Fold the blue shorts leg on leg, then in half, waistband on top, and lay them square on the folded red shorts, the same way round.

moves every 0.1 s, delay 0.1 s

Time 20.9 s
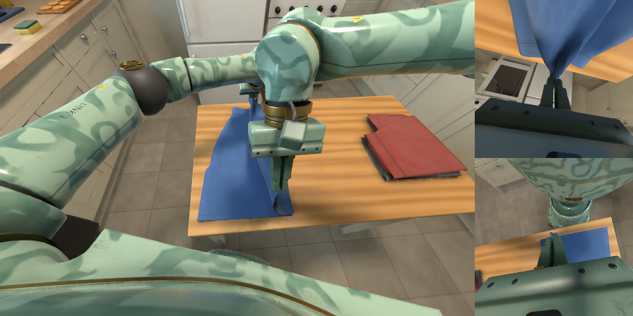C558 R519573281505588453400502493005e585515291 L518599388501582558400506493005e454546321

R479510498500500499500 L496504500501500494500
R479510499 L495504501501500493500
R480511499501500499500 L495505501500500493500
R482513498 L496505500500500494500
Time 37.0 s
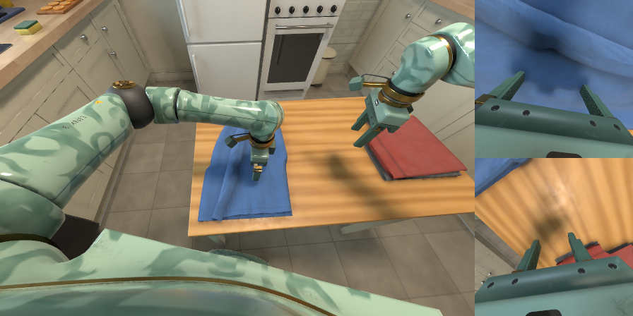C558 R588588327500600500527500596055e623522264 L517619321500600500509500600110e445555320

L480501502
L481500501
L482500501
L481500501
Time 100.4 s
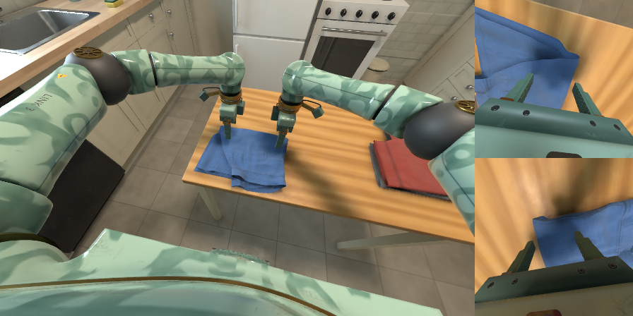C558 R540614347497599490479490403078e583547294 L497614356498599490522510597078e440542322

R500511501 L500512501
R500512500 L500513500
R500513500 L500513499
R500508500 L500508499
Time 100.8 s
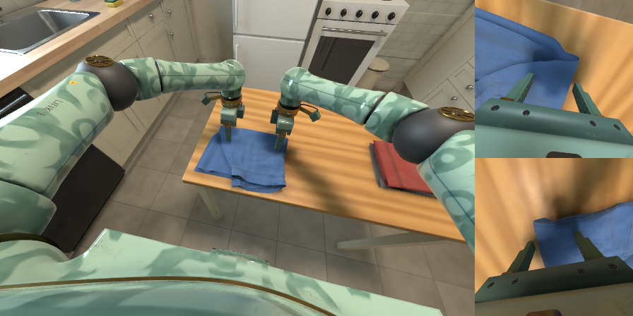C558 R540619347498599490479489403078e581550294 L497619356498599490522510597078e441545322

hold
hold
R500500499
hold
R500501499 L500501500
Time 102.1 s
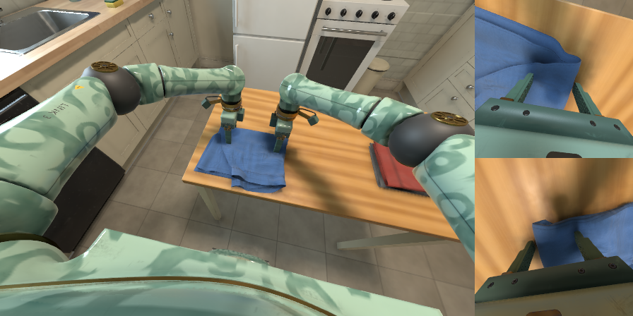C558 R540622347497600490478490403078e581551293 L497622356498600490522510597078e441547322

hold
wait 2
R500500498500500500497 L500500498500500500497
R500500497 L499500497499500500500
R500500496499500500497 L499500496499500501497
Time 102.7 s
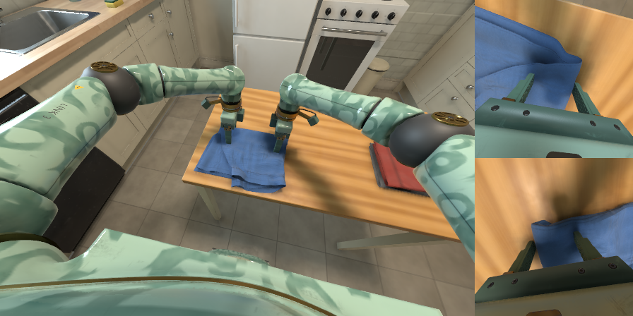C558 R540622346497599490478490403074e581551293 L497621356498599490522511597075e441547322

R499500496 L499500496
R499500498500500500497 L499500497500500500497
R500500499
R500500499500500500497 L500501500500500500497
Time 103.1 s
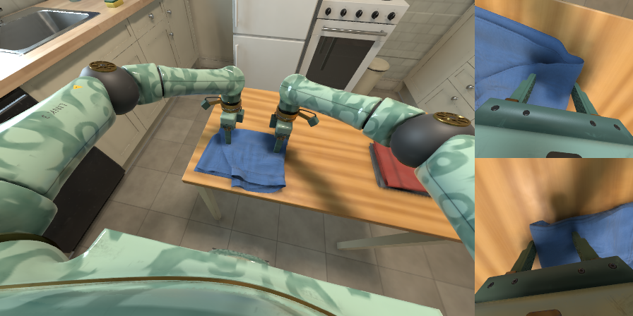C558 R540621345497599489478489403069e582551293 L496621355498599489522511597069e440546322

hold
hold
R500501500
R500501500500500500497 L500500499500500500497
R500500499 L500500498
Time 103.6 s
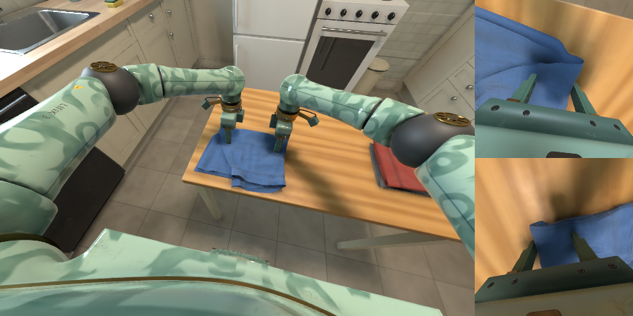C558 R540622345497599489478488403063e582551293 L497622355497599489522512597063e441546322

R500500498499500500497 L499500498499500500497
R500500497 L499500497
R499500496499500500497 L500501497499500500497
hold
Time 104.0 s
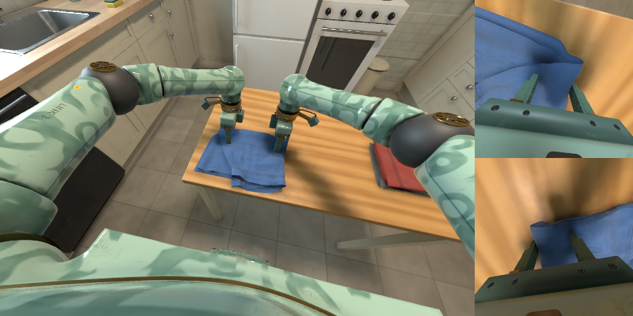C558 R539622344497599488478487403058e582551293 L496621354497599487522513597058e440546322

R500500499500500500497 L500500498500500500497
hold
hold
hold
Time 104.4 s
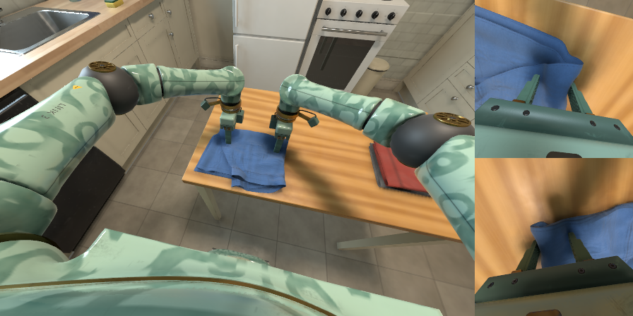C558 R539621344497599487478487403055e582551293 L496621354497599487521513597055e440546322

R500500498499500500497 L500500498499500501497
R499500497 L499500497498500501500
R499501497498500500497 L499500497498500500497
R499501497 L499501497498500500500
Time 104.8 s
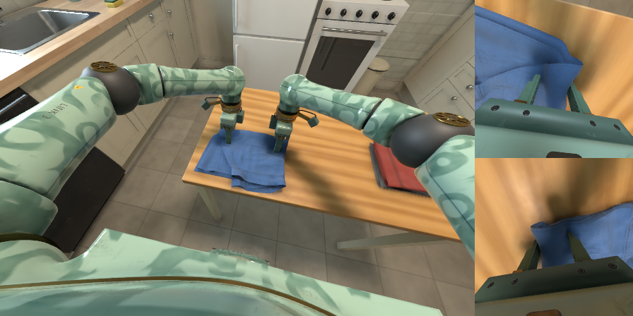C558 R539622343496599485478485404050e581551293 L496621353497599485522516596050e441547322

R499500497499500500497 L499501498499500500497
hold
R500500499500500500497 L500501498500500500497
hold
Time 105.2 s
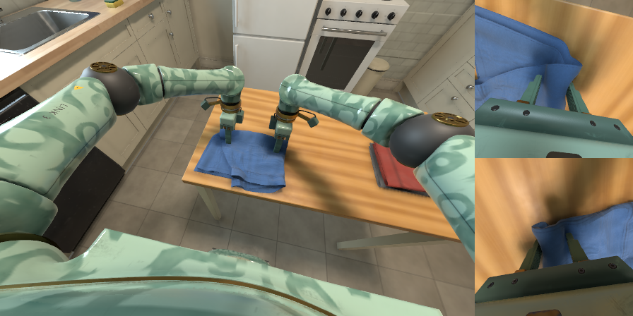C558 R539621343496599484478484404045e581551293 L496621352497599484522516596045e441547322

R501501500500500500497 L499500499500500500497
hold
R500500500 L500500500
hold
hold
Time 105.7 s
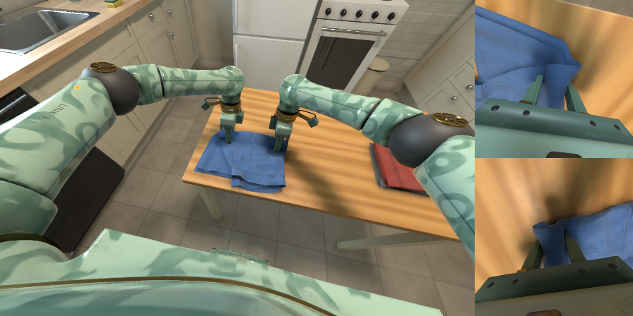C558 R539621343496599484478484404042e581551293 L496621352497599484522517596043e440547322

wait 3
R500500498499500500497 L499501499499500501497
R500500497498500500500 L499501498498500501500
R499501497497500501497 L499500497498500501497
R499501497 L499501496498500501500
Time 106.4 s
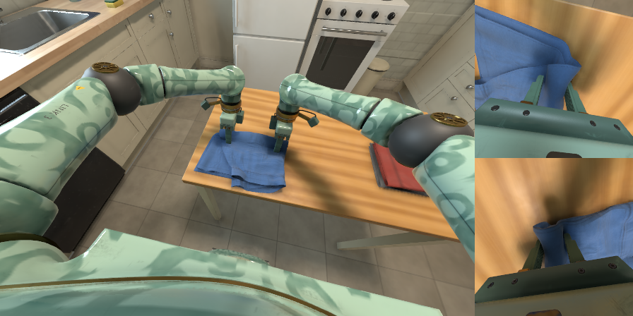C558 R539621342496598481478481404038e581552293 L496621352496598481521519596038e441547322

R499500498499500500497 L499501498498500500497
R500501498 L500501498499500500500
R500501499500500500497 L499501499500500500497
hold
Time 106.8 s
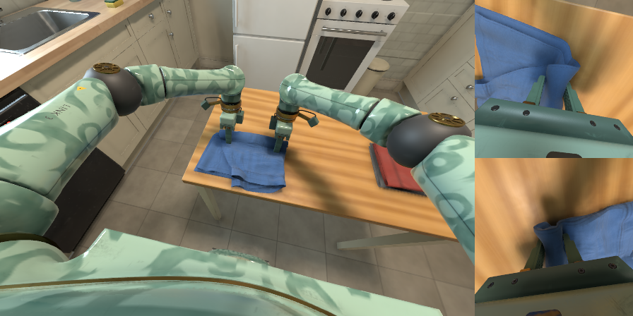C558 R539621342495598480479480404033e581552293 L496621351496598480521521595034e442547322

hold
R500500499498500500497 L500501499499500501497
R499500497497500500500 L499500498497500501500
R499501497497500501497 L499500497497500501497
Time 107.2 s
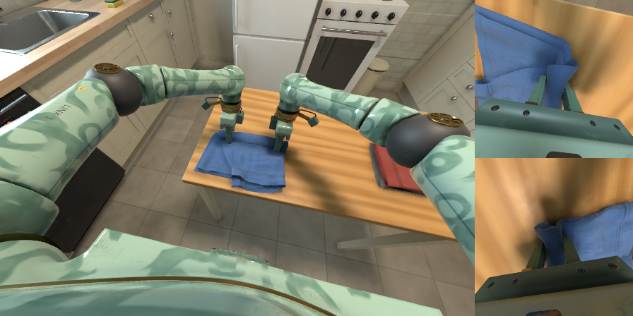C558 R539621341495597478479477405031e580552294 L496621351495597478521523595031e442547322

R500501497497500501500 L499501497497500501500
R500501498498500500497 L500501498498500501497
hold
R500501499500500500497 L500501499500500500497
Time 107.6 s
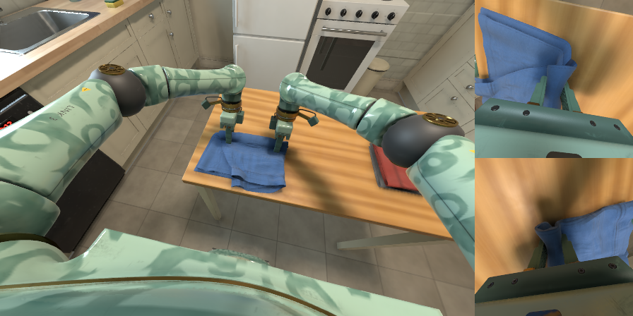C558 R539621341494597475479475406027e579552294 L496621350494597475521526594028e444548322

hold
hold
R500500499500500500490 L499501499500500500490
R500500498500500500490 L499500498500500500490
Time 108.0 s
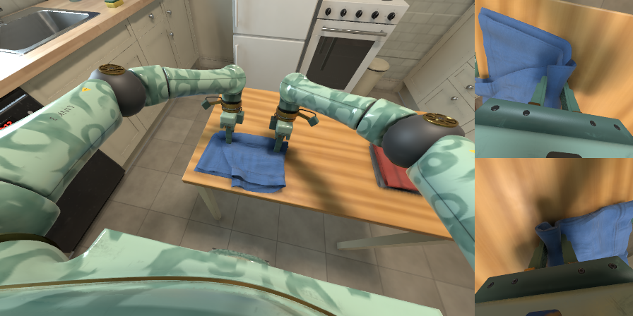C558 R538621340494597475479474406020e579552294 L496621350494596474521526594021e443548322

R500501498500500500490 L499501498501500500490
R499501498500500499490 L499501498501500500490
R500500498500501499491 L499501499500500500491
R500500499500500500491 L499502500500500500491
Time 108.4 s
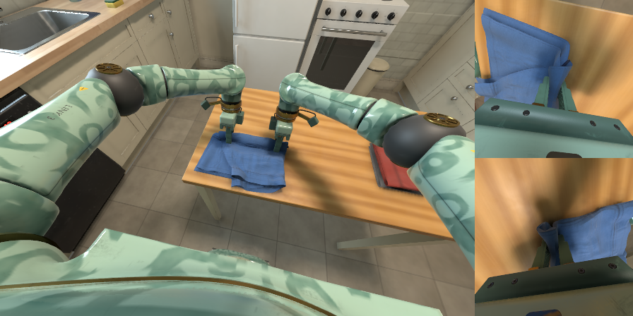C558 R538621340494597475478474406016e579552294 L495621349494597474521526594017e443547322

R500501499501500500492 L499502499501500500491
hold
hold
L500502500500500500500
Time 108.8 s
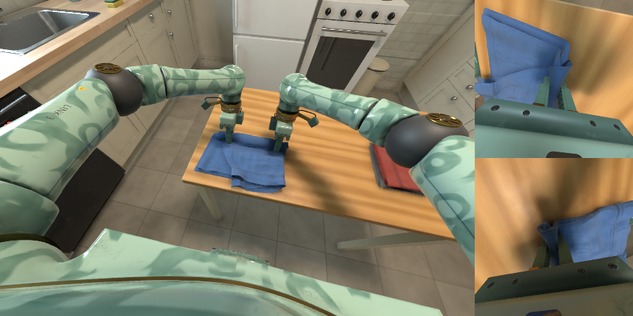C558 R538621339494597475479475406016e580552294 L495621349495597475521526594017e442547322

hold
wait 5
R500499500 L499500500
R500490499 L499492499501500500500
R500481497501499499500 L498482497502500500500e491484502
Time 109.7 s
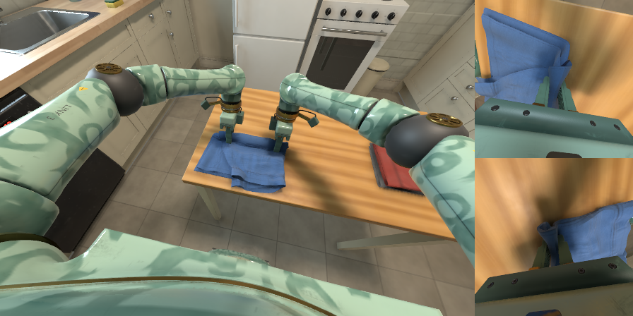C558 R538621339494597475479475406016e581551294 L495620349495597475521526594017e442546322

R499475496502499499500 L498476496503500500500
R499474495503500499500 L498474495504500499500
R499475493503500500500 L499475494504500499500
R499476492503500500500e513481498 L499475492503500499500
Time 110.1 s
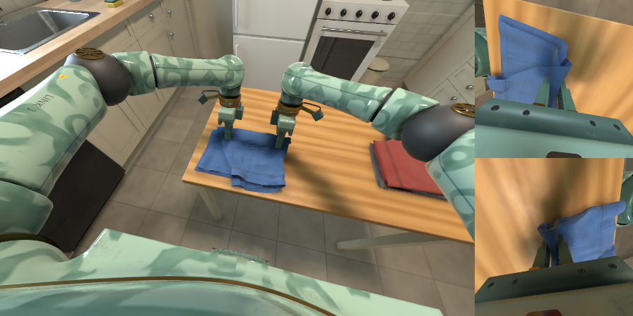C558 R538611338496598479479478405016e586545293 L495611347495598479521521595016e436538322

R498476491503500499500 L498475491503500500500
R498475490503500499500 L498475491504500499500
R497476490504500499500 L498476491504500499500
R497476491504500499500 L498475490503500499500
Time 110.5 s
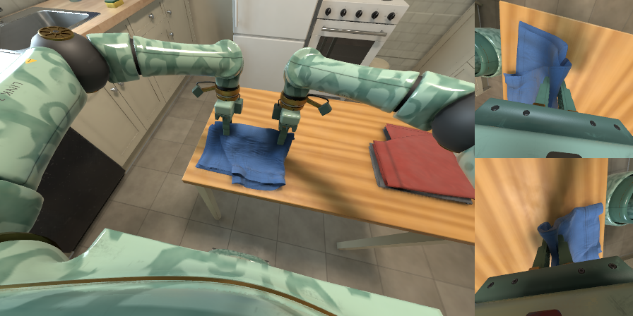C558 R537601334497599484479483404016e591537292 L494601343497599485521516596016e431531322

R497475491503500499500 L497475488503500499500
R497475491503500499500 L496475487504500499500
R496476491504500499500 L496476488504500499500
R496476490504500500500 L496476488504500499500
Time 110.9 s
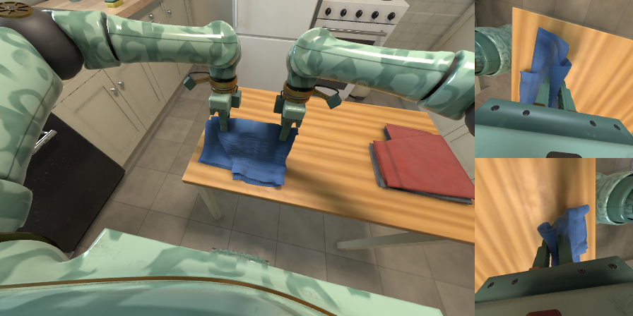C558 R536590330498599489479489403016e593529290 L492591339498600490521510597016e425524320

R497477490504500500500 L496477490504500500500
R496477489504501499500 L497477492503501500500
R495477489503503499500 L498477495503503499500
R494477489502506499500 L497477499502506499500
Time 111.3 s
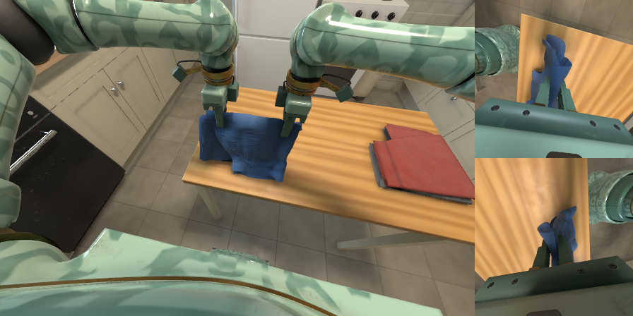C558 R534581326499600495478495403016e595522289 L491581335499600496522505597016e421518318

R492477488502509499500 L496477502502509499500
R489477487502511499500 L495476504501511499500
R487478487501512500500 L493477505502512500500
R485479487501512500500 L493480506502513500500
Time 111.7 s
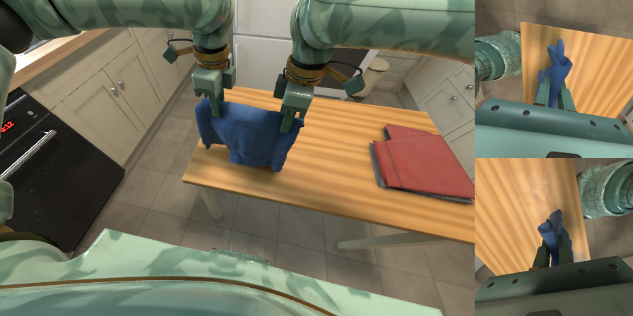C558 R530571321500600498464499407016e594513287 L489571336500600498536502593016e419514317

R484484488501513500500 L493485506501513500500
R485489489501513499500 L494489506501513500500
R485493490501513500500 L495493507501513500500
R484495490500514500500 L495496507500514500500
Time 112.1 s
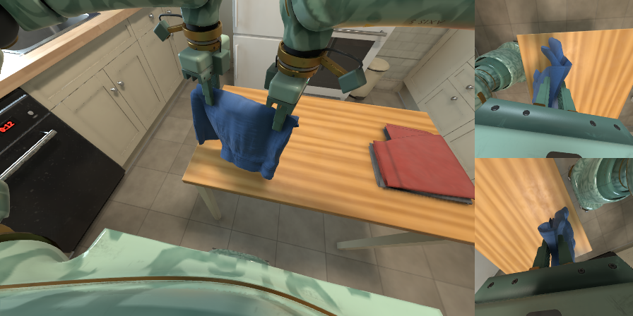C558 R523565316500600500445500416015e589505287 L486565339500600500555500584016e418514316

R483497490500514500500 L495497507500514500500
R482498491500514500500 L495498508500514500500
R482498492500514500500 L496498508500514500500
R482497493500514500500 L497498508500514500500
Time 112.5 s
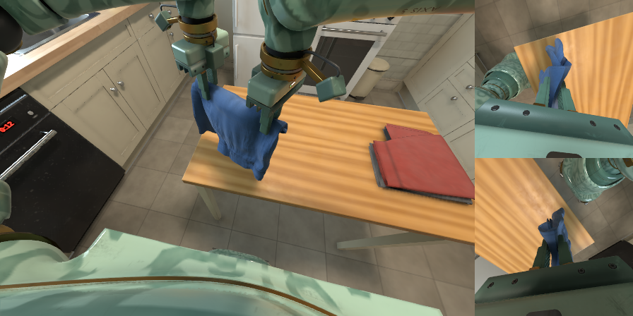C558 R516565312501600500431500428015e583501287 L484565343500600500569500572016e417516317

R481498493500514500500 L497498508500514500500
R481498494500514500500 L498498507501514500500
R482499494500514500500 L500499506501514500500
R483499495501514501500 L501500505500514500500
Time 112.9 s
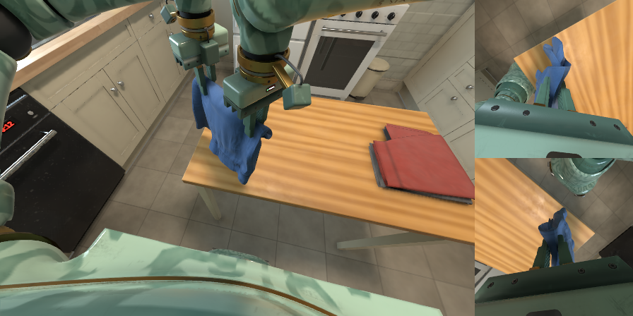C558 R508564310501600499418500443015e575497287 L484564346500600501583500556016e418519317

R483499496501514501500 L502499505500514500500
R483499496500514500500 L502499505500514500500
R482499496500514500500 L502499504500515500500
R482499497500514500500 L502499504500515500500
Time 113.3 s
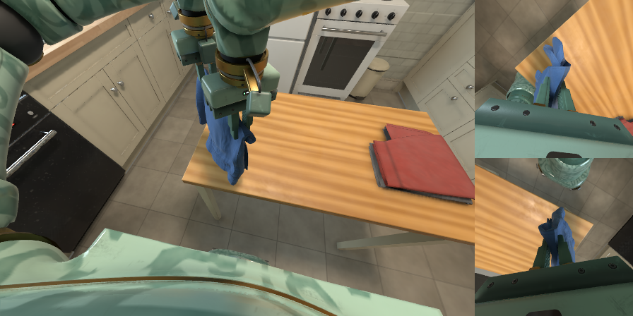C558 R501564308501600499408500462015e567494287 L484564348500600500592500538015e419521318

R483499498500515500500 L503499504500514500500
R483499498501515500500 L504500504500514500500
R483499498501514500500 L504499503500514501500
R484499499500513501500 L504498503500513500500
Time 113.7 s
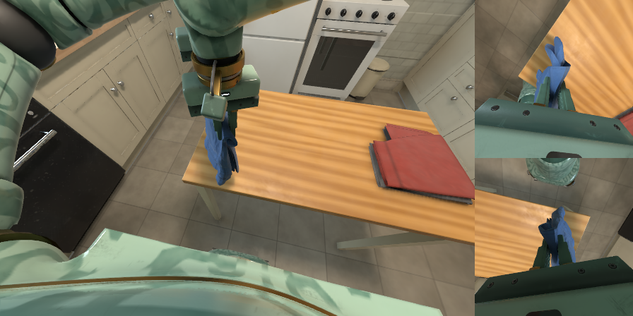C558 R493564308501600500402501483015e559491285 L486564351500600500598500518015e422523319

R490499499500508501500 L502499501500508500500
L501500500
hold
hold
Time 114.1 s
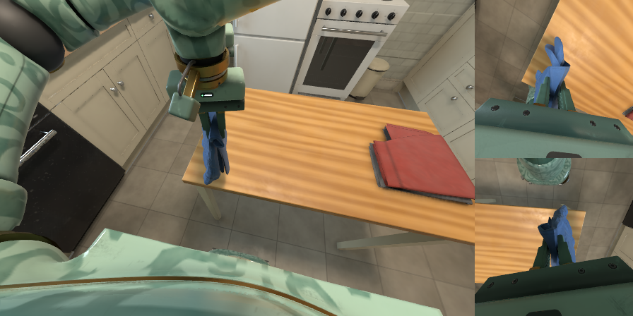C558 R490564308500600500400500492015e557491285 L487564351500600500600500508015e423524320

hold
hold
L500499499500501500500
hold
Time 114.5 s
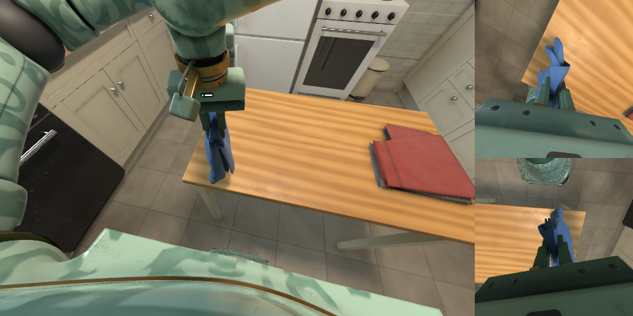C558 R490564308500600500400500492015e557491285 L487564351500600500600500508015e423524320

hold
hold
hold
hold
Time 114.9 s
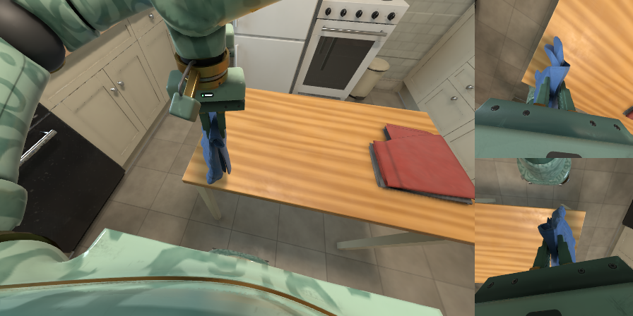C558 R490564308500600500400500492015e557491285 L487564351500600500600500508015e423524320

hold
hold
hold
B500499500
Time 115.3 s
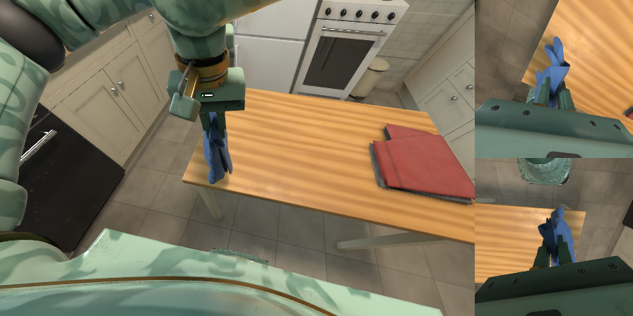C558 R490564308500600500400500492015e557491285 L487564351500600500600500508015e423524320

B502495498
B505490495
B508483493
B510477490
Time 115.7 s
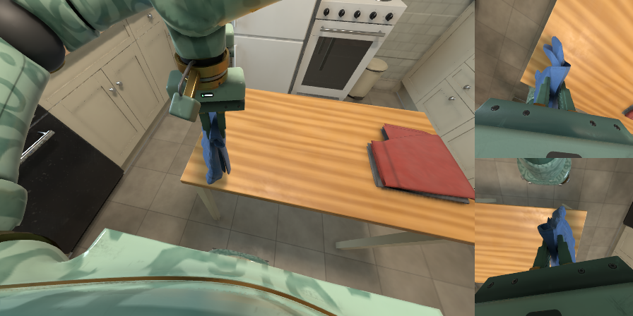C558 R490564308500600500400500492015e558491285 L487564351500600500600500508015e425524320

B512471488
L501498499 B514465485
B516460484
B518456482
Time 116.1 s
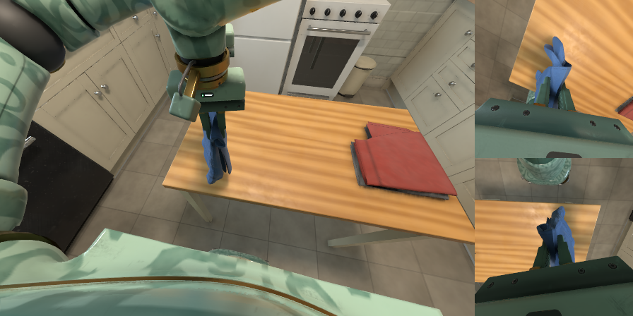C558 R490564308500600500400500492015e560491285 L487564351500600500600500508015e426524321

B520453480
B521451479
B521448478
B521447478
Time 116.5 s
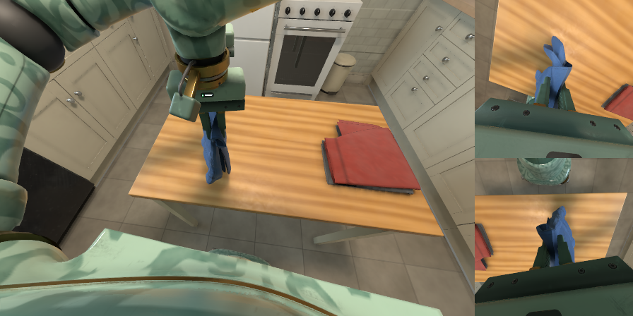C558 R490564308500600500400500492015e560491285 L487564351500600500600500508015e427524321

B522446477
B522446477
B522448478
B521450479
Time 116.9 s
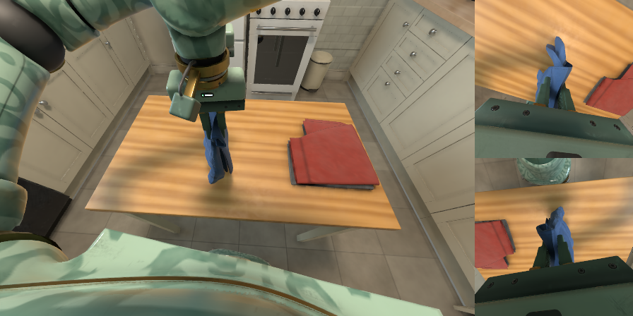C558 R490564308500600500400500492015e560491285 L487564351500600500600500508015e426524321

B520452480
B518455482
B516460483
B515465485
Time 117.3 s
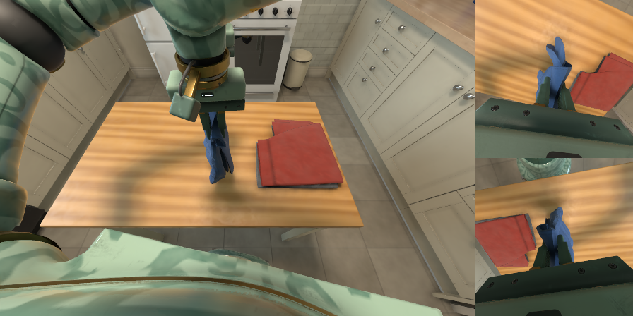C558 R490564308500600500400500492015e559491285 L487564351500600500600500508015e425524320

B513470487
B511475489
B508481492
B505487495
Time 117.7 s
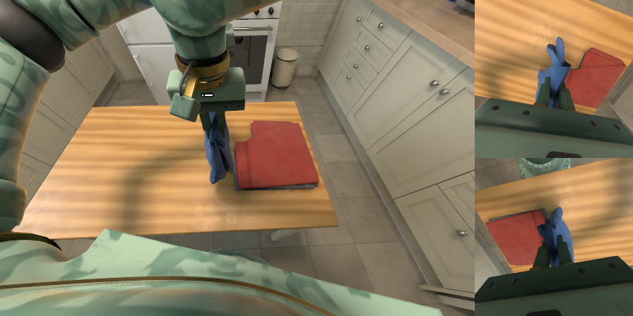C558 R490564308500600500400500492015e557491285 L487564351500600500600500508015e423524320

hold
hold
hold
hold
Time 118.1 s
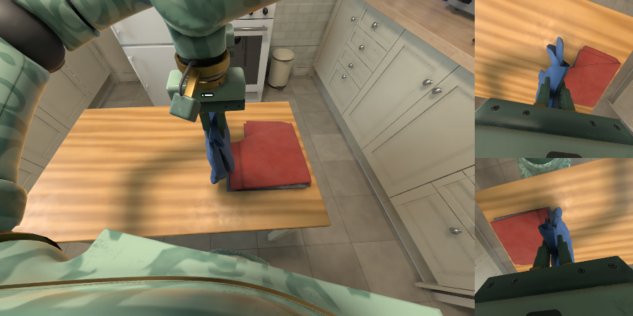C558 R490564308500600500400500492015e557491285 L487564351500600500600500508015e423524320

hold
hold
hold
hold
